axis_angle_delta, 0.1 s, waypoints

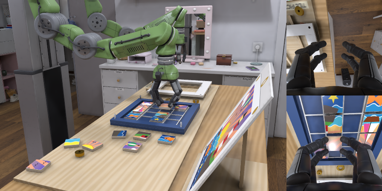R 582 -147 61, 0 0 -100, -100 1 0, 28, tips 18 -21 146, 18 23 146, -18 22 146, -18 -24 146. L 485 426 124, 0 0 -100, 10 100 0, 39, tips 18 27 147, 18 -28 146, -18 -28 146, -18 28 147. Base. Camera 884 -1132 400, -36 89 -29, 93 36 -3

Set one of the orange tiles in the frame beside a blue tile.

right position: 0.0 0.0 0.0; rotation: -0.24 -0.03 -0.97 0.7; gripper: 1.3; thumb: 0.0 1.1 -0.4; index: 0.0 -1.8 -0.7; middle: 0.0 -1.8 -0.7; ring: 0.0 1.9 -0.6
left position: 0.0 0.0 0.0; gripper: 3.9; thumb: 0.0 0.1 0.0; index: 0.0 -0.1 0.1; middle: 0.0 0.0 0.0; ring: 0.0 0.0 0.0
base: 0.0 0.0 0.0
